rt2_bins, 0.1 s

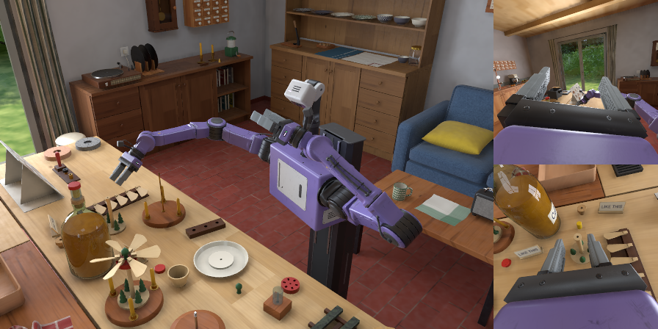R 712 -462 968, 77 19 -61, 24 -97 0, 44. L 330 95 1369, 47 -81 34, -78 -57 -27, 94. Base. Camera 985 1156 1852, -43 -77 -47, -87 50 -1

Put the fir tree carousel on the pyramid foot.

0 128 129 123 128 128 128 136 128 128 128 128 128 128 0 128 128 128
